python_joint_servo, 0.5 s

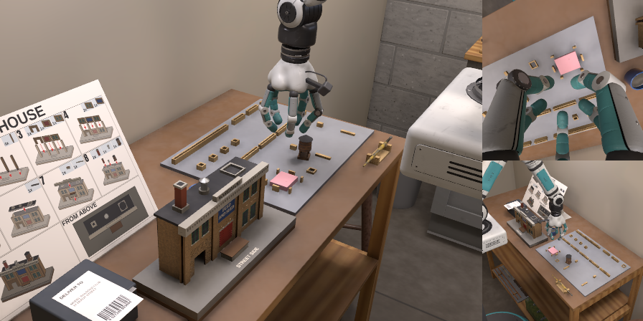R joints 9 30 123 2 28 -25, 487 -61 148, 0 1 -100, 97 25 0, 50, tips 0 -33 146, 31 -10 147, 20 27 147, -19 26 146, -31 -10 147. Torso joints 865. Base. Camera -16 952 690, 45 -74 -49, -84 -54 4
arm.servo_j([0.150, 0.515, 2.143, 0.026, 0.484, -0.430])
arm.gripper.move(0.050)
arm.move_thumb(0.000, -0.033, 0.146)
arm.move_index(0.031, -0.010, 0.147)
arm.move_middle(0.020, 0.027, 0.147)
arm.move_ring(-0.019, 0.026, 0.146)
arm.move_little(-0.031, -0.010, 0.147)
torso.move(0.865)
base.move(0.000, 0.000, 0.000)

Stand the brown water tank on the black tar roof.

arm.servo_j([0.364, 0.695, 2.013, 0.007, 0.431, -0.689])
arm.move_middle(0.019, 0.026, 0.147)
